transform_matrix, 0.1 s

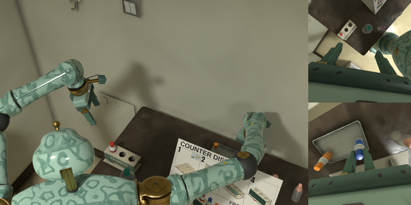R 416 -656 118, 1 0 -100, -71 -70 -1, 19. L 452 -59 442, -4 -26 -97, -99 15 0, 84. Base. Camera -659 -202 1650, 68 -5 -73, -11 -99 -4
right matrix: 0.703 -0.711 0.009 0.416 -0.711 -0.703 0.004 -0.656 0.004 -0.009 -1.000 0.118; gripper: 0.019
left matrix: -0.149 -0.988 -0.042 0.452 -0.954 0.154 -0.256 -0.059 0.259 0.002 -0.966 0.442; gripper: 0.084
base: 0.000 0.000 0.000

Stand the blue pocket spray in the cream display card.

right matrix: 0.702 -0.712 0.007 0.431 -0.712 -0.702 0.006 -0.637 0.001 -0.009 -1.000 0.157; gripper: 0.009
left matrix: -0.149 -0.988 -0.042 0.452 -0.954 0.154 -0.256 -0.059 0.260 0.002 -0.966 0.442
